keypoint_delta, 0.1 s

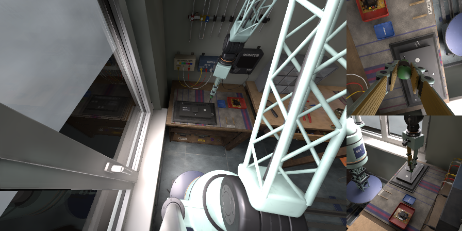R 313 641 639, 0 100 0, -47 0 -88, 31. Camera 882, 0 84 54, 100 0 0

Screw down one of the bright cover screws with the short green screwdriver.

R500500500486500473514500527
